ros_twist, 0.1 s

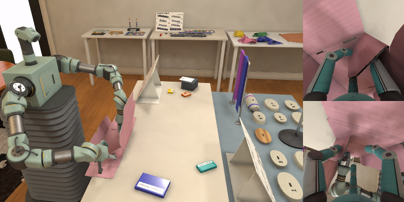R 495 -236 57, 7 74 -67, -96 24 16, 67, tips 0 -43 147, 35 20 147, -35 20 146. L 523 17 17, -1 1 -100, 99 10 -1, 0, tips 0 3 145, 11 -4 145, -6 -5 145. Base. Camera 896 -1204 942, -13 86 -48, 99 14 -2

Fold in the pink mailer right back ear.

right_twist: {linear: {x: -0.033, y: 0.153, z: -0.001}, angular: {x: -0.01, y: -0.02, z: -0.23}}
right_gripper: {position: 0.066}
right_thumb: {thumb_x: 0.000, thumb_y: 0.000, thumb_z: 0.000}
right_index: {index_x: 0.000, index_y: 0.000, index_z: 0.000}
right_middle: {middle_x: 0.000, middle_y: 0.000, middle_z: 0.000}
left_twist: {linear: {x: 0.000, y: 0.000, z: 0.000}, angular: {x: 0.00, y: 0.00, z: 0.00}}
left_gripper: {position: 0.000}
left_thumb: {thumb_x: 0.000, thumb_y: 0.000, thumb_z: 0.000}
left_index: {index_x: 0.000, index_y: 0.000, index_z: 0.000}
left_middle: {middle_x: 0.000, middle_y: 0.000, middle_z: 0.000}
cmd_vel: {linear: {x: 0.000, y: 0.000}, angular: {z: 0.00}}
